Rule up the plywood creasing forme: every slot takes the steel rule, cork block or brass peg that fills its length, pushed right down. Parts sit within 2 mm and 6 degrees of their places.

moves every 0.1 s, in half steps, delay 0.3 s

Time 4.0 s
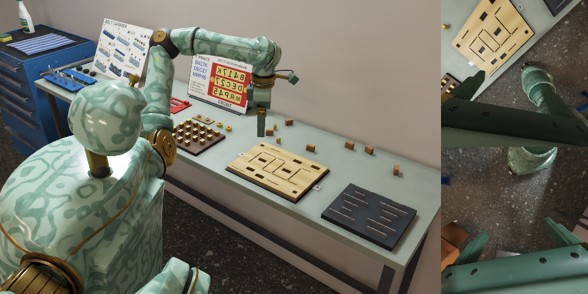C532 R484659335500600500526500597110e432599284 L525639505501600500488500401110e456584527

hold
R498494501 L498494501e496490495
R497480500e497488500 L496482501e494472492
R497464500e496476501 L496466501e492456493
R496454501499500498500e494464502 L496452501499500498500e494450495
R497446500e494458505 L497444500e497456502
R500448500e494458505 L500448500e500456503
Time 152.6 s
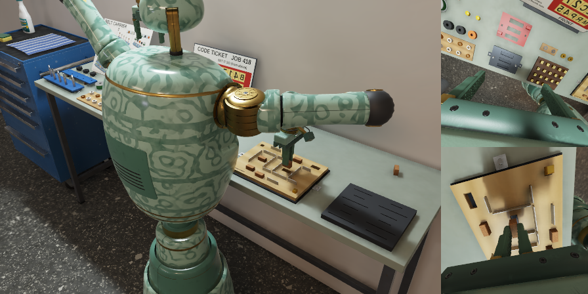C532 R548688524499600500436500424013e591609470 L423614637500600501585500448110e375555582

hold
hold
R500504500
R500508500
R500510500
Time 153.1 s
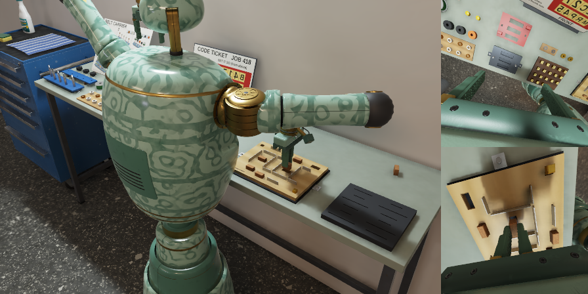C532 R547689524499600500436500424013e591610470 L423614637500600501585500448110e375555582

R500508500
R499508498
R499508498
R499508498
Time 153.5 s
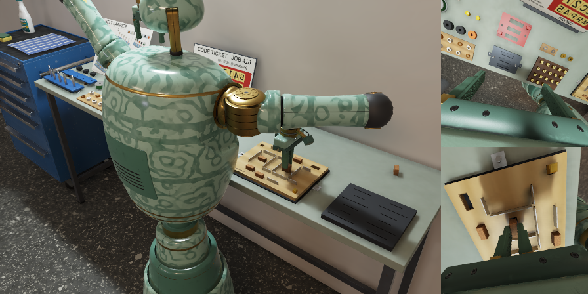C532 R548691525499600500435500424013e591611470 L423614637500600501585500448110e375556582

R500508500
R500510500
R500508500
R499508498
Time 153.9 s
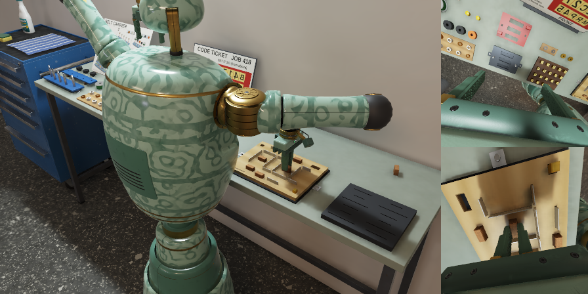C532 R547693524499600500435500424013e591612471 L423614637500600501585500448110e375556582

R499508498
hold
hold
R500504500498500501510
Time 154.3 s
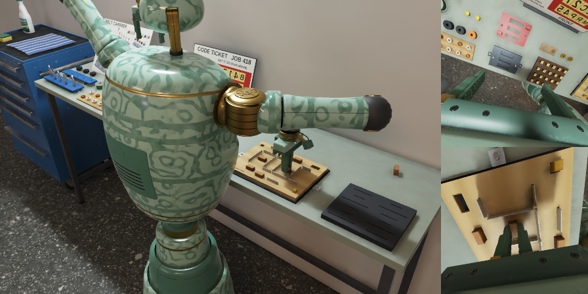C532 R547694524499600501436500424013e591613471 L423614637500600501585500448110e375555582

R500502500498500501509
R500498500
hold
R499494498
R499492498
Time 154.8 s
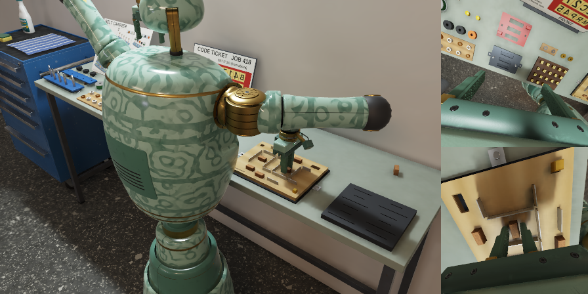C532 R547695525499600500436499424022e591613472 L423614637500600501585500448110e375556582

R503486500
R507480499500502500500
R524476499500506500500
R548476501500512500507
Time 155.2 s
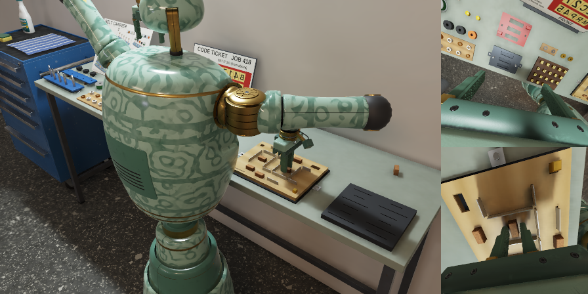C532 R547693524499600500436499424022e591612471 L423614637500600501585500448110e375556582

R581478500500524500500
R607480501500534500500
R620486501500540500500
R623492499500544500500
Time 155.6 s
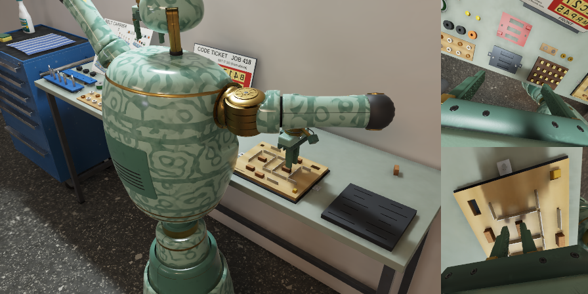C532 R553689525499600500432499427026e591610466 L423614637500600501585500448110e375556582

R624494500499546498500
R627498501499546498500
R624500500500544497500
R627500501500546497500
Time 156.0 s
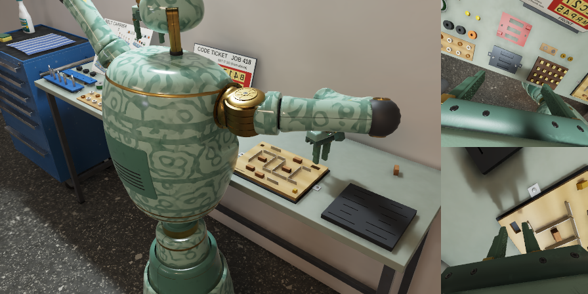C532 R578685525498600501414498450029e589608456 L423614637500600501585500448110e375556582

R625500502500546497500e505500536
R622502501500546497500e505500546
R620504501500544497500
R611506500500540497500
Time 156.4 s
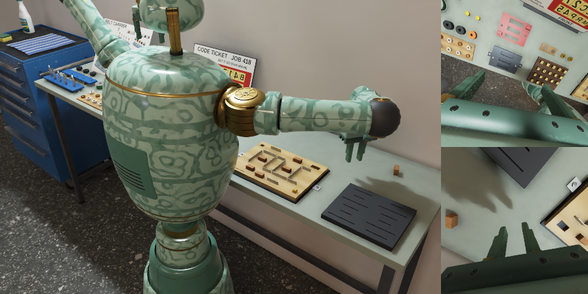C532 R610685525498600501401498487029e590609460 L423614637500600501585500448110e375555582

R584510501500530497500
R555516503499520498500
R530518502498512497500
R510516503
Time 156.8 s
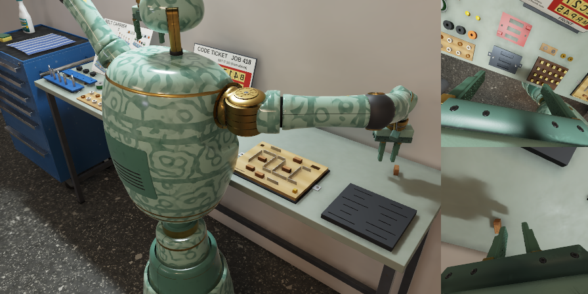C532 R633686526498600502401498516029e591611469 L423614637500600501585500448110e375555582

R500510500500500497500
hold
hold
hold
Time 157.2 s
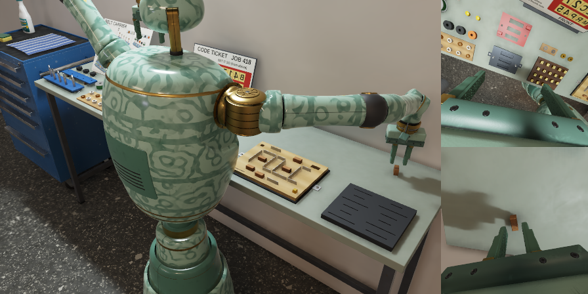C532 R641689526499600501403498526029e590614477 L423614637500600501585500448110e375555582

R500504500500504500500
R500510500500510500500
R500514500500510500500
R500518497500508500500
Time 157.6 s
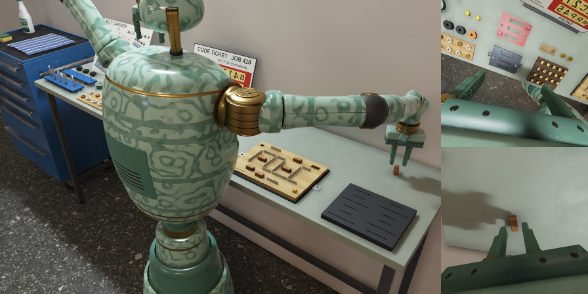C532 R640690526499600502404499527029e590615477 L423614637500600501585500448110e375555582

R499518498
R500516500
R500510500
R500506500500500500471
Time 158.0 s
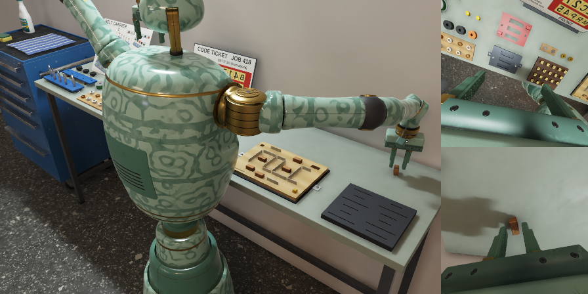C532 R641694526499600502405499532029e590617478 L423614637500600501585500448110e375555582

R499502498
hold
hold
R500496500
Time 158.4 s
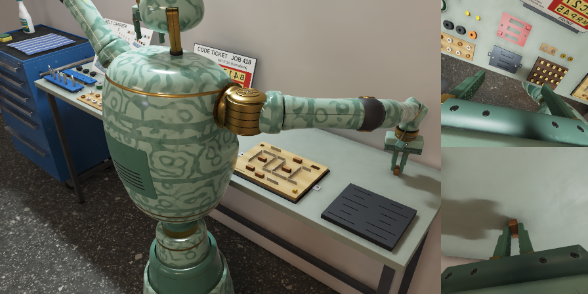C532 R641696526499600501405499532013e590618479 L423614637500600501585500448110e375555582

R500482500
R497468500
R484460499500496500500
R468458502500490500500
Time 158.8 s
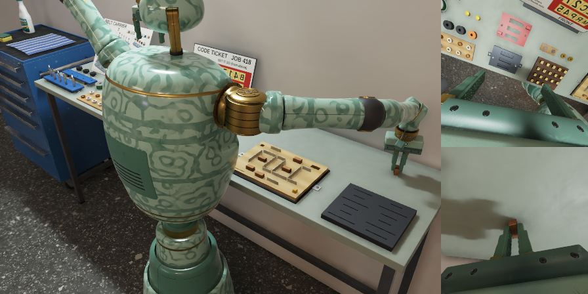C532 R641695526499600501405499532013e590618479 L423614637500600501585500448110e375555582

R444462503500478500500e502464450
R417468504500464503500e500468444
R398476505500452503500e497478444
R388486506500442503500e496484452
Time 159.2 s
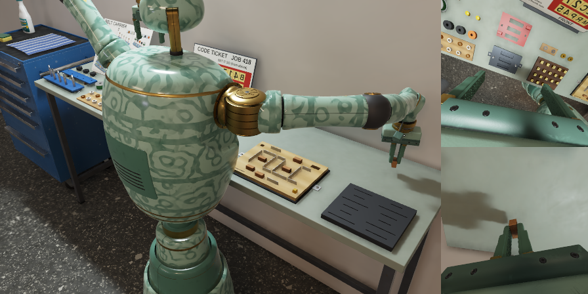C532 R634686526500600502403500524013e591610470 L423614637500600501585500448110e375555582

R384494506498438501500
R385498505498438501500
R386500507500438503500
R385502508500438503500
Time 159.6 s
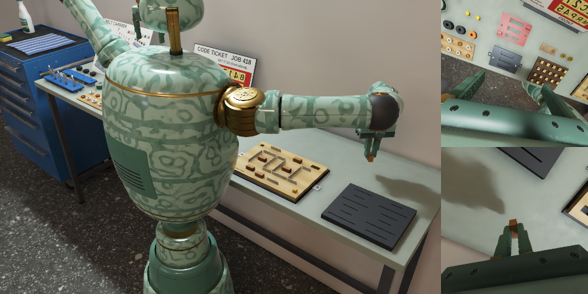C532 R613682527500600501401500489013e590607461 L423614637500600501585500448110e375555582

R388506506500440503500
R398510505500446503500
R421516506500458500500
R447520503500470500500
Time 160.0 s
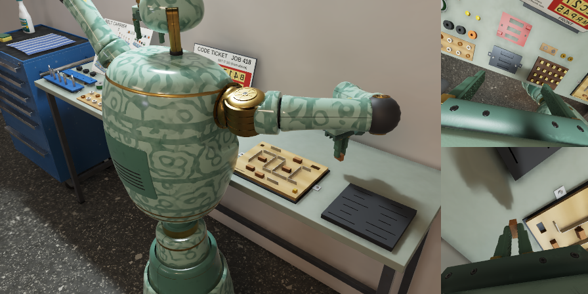C532 R588682528500600501416500446013e590607458 L423614637500600501585500448110e375555582

R472522499500484503500
R489522499
R497514500
hold
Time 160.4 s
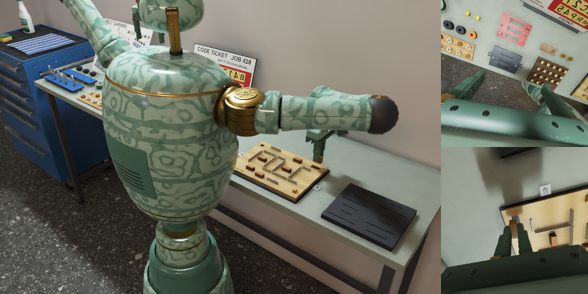C532 R573686529499600500435500424013e590609461 L423614637500600501585500448110e375555582

hold
R500498500
hold
R502504499
R502508499
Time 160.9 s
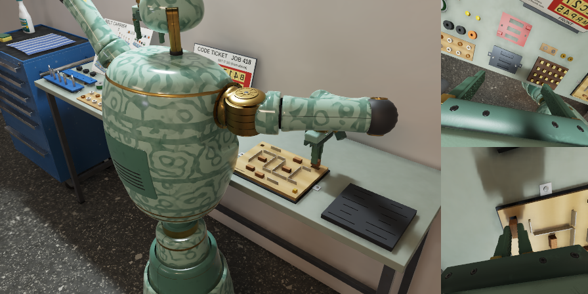C532 R573689529498600500435499424013e590610462 L423614637500600501585500448110e375555582

R500510500
R500510500
R499510498
R499510498
R500510500
